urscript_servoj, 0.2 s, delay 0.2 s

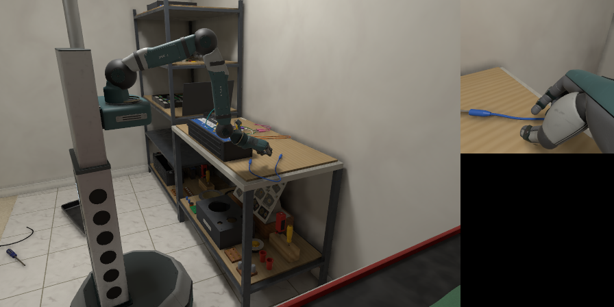R joints 23 64 110 -52 52, 616 -198 854, 63 25 -74, 46 -88 10, 12, tips 15 28 124, 15 65 126, 6 44 74. Torso joints 735. Base. Camera -190 -1230 1339, 48 80 -35, 86 -51 0
servoj([0.4027, 1.1140, 1.9221, -0.9086, 0.9060])
rq_move(223)
set_thumb([0.015, 0.028, 0.124])
set_index([0.015, 0.065, 0.126])
set_middle([0.006, 0.044, 0.074])
set_torso([0.735])
set_base([0.000, 0.000, 0.0000])

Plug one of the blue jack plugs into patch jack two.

servoj([0.3672, 1.1781, 1.8631, -0.9898, 1.1029])
rq_move(222)
set_thumb([0.015, 0.027, 0.124])
set_index([0.015, 0.066, 0.126])
set_base([0.000, 0.000, 0.0002])
